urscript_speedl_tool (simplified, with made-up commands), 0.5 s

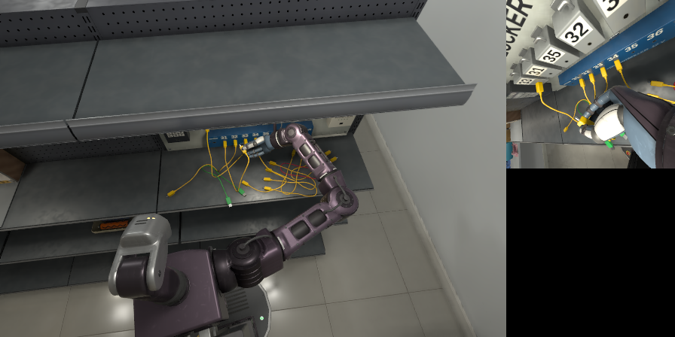R -36 758 525, -94 17 -31, -5 81 59, 9, tips 13 26 104, 18 48 105, 4 48 105, -10 44 102, -23 43 92. Base. Camera 2001, -1 87 50, 100 1 0

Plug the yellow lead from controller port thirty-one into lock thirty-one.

speedl(in_tool([0.067, 0.016, 0.068, -0.08, 0.63, 0.87]), a=5)
rq_move(255)
set_thumb([0.000, -0.004, 0.002])
set_index([-0.001, 0.002, 0.003])
set_middle([0.000, 0.000, 0.000])
set_ring([0.000, 0.000, 0.000])
set_little([0.000, -0.002, 0.000])
set_base([0.000, 0.000, 0.000])
